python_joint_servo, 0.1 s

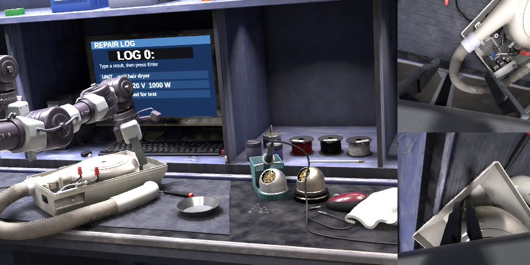R joints 75 8 -9 27 3 -93 52, 750 -325 980, 13 -19 -97, -87 -50 -2, 11. L joints 134 -14 -134 83 -37 48 -167, 508 -79 1078, 0 0 -100, 0 -100 0, 104. Torso joints 736. Camera -829 -1184 1507, 89 38 -24, 37 -92 -10
right.servo_j([1.308, 0.139, -0.149, 0.471, 0.059, -1.628, 0.908])
right.gripper.move(0.011)
left.servo_j([2.333, -0.248, -2.338, 1.444, -0.649, 0.835, -2.909])
left.gripper.move(0.104)
torso.move(0.736)

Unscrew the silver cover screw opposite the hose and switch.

right.servo_j([1.312, 0.130, -0.197, 0.459, 0.124, -1.629, 0.979])
left.servo_j([2.332, -0.250, -2.338, 1.442, -0.649, 0.836, -2.909])
